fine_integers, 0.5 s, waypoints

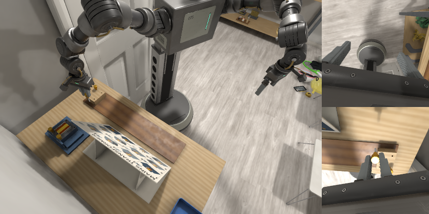R 114 -679 163, -1 1 -100, -76 -65 0, 19. L 612 70 279, 0 0 -100, 0 -100 0, 110. Base. Camera 785 -710 901, -45 36 -82, 54 84 7
11354,-67879,16254,-28505,13143,109,1858,61159,6966,27904,-31410,7,5,11000,0,0,0

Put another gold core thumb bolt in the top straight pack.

18602,-77303,16192,-31400,-40,4,0,61124,7026,27924,-31417,6,2,11000,-12,-1,4
